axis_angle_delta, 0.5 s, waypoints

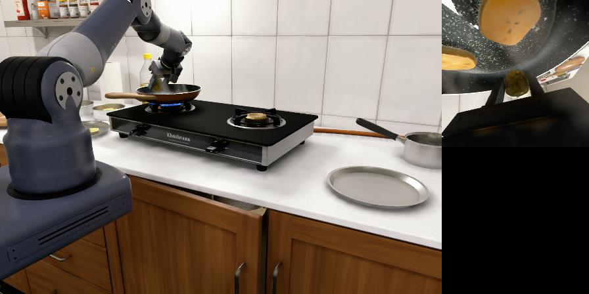R 701 383 1036, 13 69 -71, -97 23 4, 45. Base. Camera -238 -602 1242, 76 56 -33, 58 -81 -1

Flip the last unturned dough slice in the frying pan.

position: 0.0 -0.5 -2.1; rotation: -0.19 -0.66 0.72 3.6; gripper: 4.5
base: 0.0 0.0 0.0
